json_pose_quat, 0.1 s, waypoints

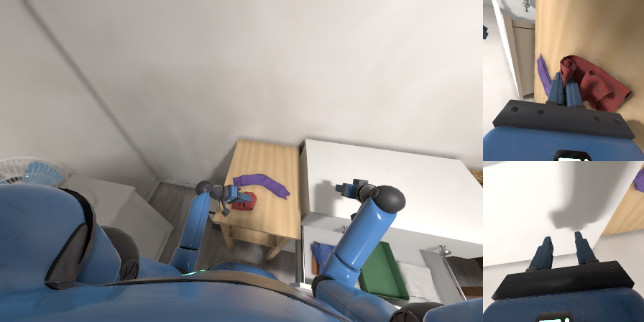R 507 -342 456, 59 0 -81, 1 100 0, 44. L 440 51 333, 23 -79 -58, -8 57 -82, 9. Base. Head 11 52. Camera 104 15 1054, 61 12 -78, 20 -98 0
{"right": {"position": [0.507, -0.342, 0.456], "rotation": [0.308, 0.004, 0.951, -0.001], "gripper": 0.044}, "left": {"position": [0.440, 0.051, 0.333], "rotation": [0.084, -0.089, 0.883, -0.453], "gripper": 0.009}, "base": [0.000, 0.000, 0.000], "head": [0.200, 0.900]}

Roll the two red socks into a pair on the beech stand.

{"right": {"position": [0.507, -0.342, 0.457], "rotation": [0.308, 0.007, 0.951, 0.000]}, "left": {"position": [0.436, 0.050, 0.333], "rotation": [0.079, -0.072, 0.888, -0.446], "gripper": 0.005}, "base": [0.001, 0.001, 0.000], "head": [0.208, 0.901]}
